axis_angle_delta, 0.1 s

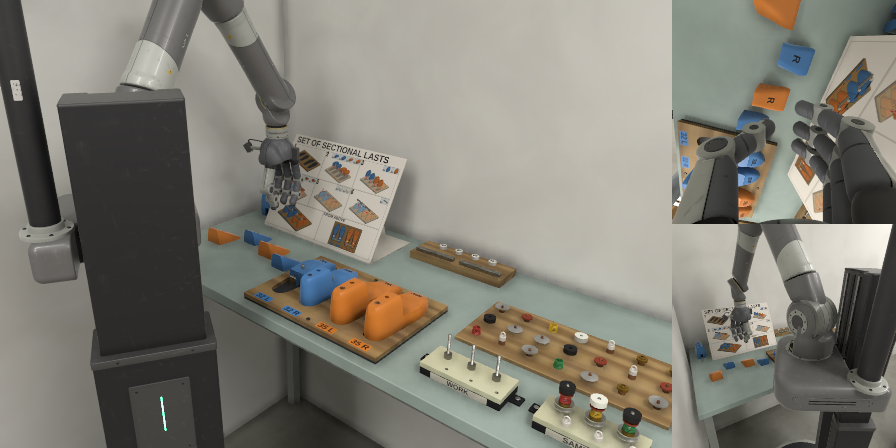R 362 -360 153, -1 0 -100, 70 -71 -1, 23, tips 0 -24 176, 30 23 178, 0 22 178, -30 23 178. Base. Camera -1132 -25 709, 88 -29 -38, -32 -95 1

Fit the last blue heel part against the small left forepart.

position: 5.9 -0.1 0.0; rotation: 0.00 -0.03 1.00 18.5; gripper: 2.4; thumb: 0.0 0.0 0.1; index: 0.0 0.0 0.0; middle: 0.0 0.0 0.0; ring: 0.0 0.0 0.0
